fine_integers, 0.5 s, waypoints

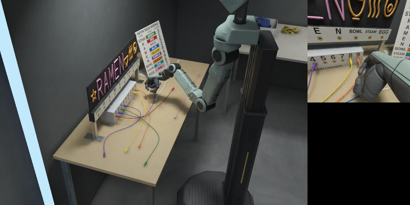R 526 -330 933, 32 36 -88, 68 -73 -5, 2, tips 22 41 128, 24 72 131, 8 52 89, -14 48 79. Base. Camera 323 1687 2305, 7 -81 -59, -100 -9 0
52632,-33001,93271,-26505,-10322,-6521,234,2201,4078,12838,2424,7246,13095,792,5199,8948,-1361,4820,7937,0,0,0

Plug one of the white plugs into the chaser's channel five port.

48805,-37799,91932,-23905,-14908,-6389,214,2209,4031,12836,2344,7188,13174,790,5182,8953,-1362,4818,7899,1,0,0
